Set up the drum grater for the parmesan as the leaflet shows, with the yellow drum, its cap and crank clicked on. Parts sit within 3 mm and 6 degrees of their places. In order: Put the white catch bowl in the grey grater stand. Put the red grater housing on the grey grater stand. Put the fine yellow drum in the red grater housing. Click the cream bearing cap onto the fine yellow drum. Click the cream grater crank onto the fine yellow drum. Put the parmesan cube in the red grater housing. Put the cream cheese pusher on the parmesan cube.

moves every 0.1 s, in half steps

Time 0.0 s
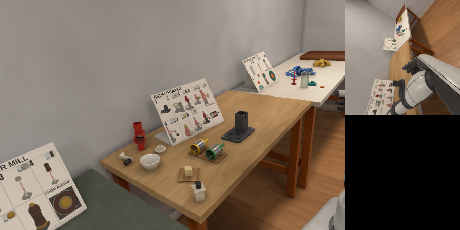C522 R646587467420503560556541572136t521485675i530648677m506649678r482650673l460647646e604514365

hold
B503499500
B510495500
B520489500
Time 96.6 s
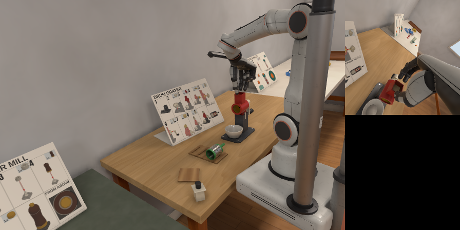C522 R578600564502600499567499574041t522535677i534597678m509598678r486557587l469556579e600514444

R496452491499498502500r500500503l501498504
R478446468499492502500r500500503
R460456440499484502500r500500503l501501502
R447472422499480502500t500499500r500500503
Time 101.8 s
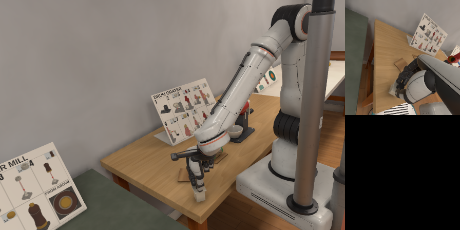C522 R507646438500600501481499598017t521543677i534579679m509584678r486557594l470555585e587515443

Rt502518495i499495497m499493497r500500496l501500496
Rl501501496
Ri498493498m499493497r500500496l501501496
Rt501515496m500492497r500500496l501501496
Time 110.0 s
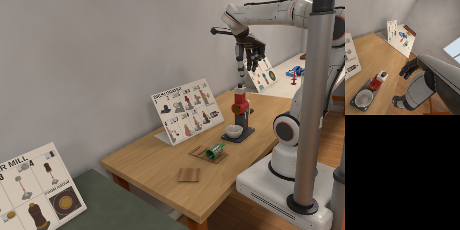C522 R581571542505600502567495574071t521520677i534612678m509612678r486557594l469556584e612519424

hold
hold
hold
hold
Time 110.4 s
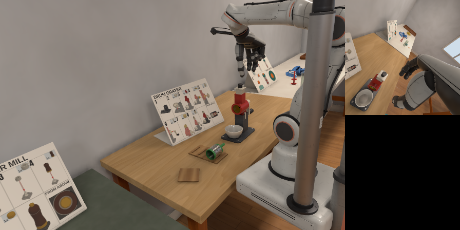C522 R581571542505600502567495574071t521520677i534612678m509612678r486557594l469556584e612519424

hold
hold
hold
hold
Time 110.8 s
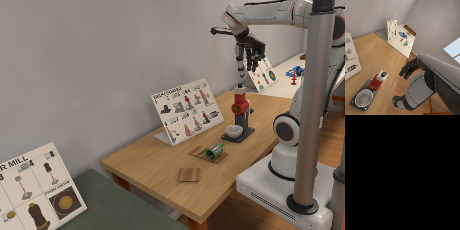C522 R581571542505600502567495574071t521520677i534612678m509612678r486557594l469556584e612519424

done
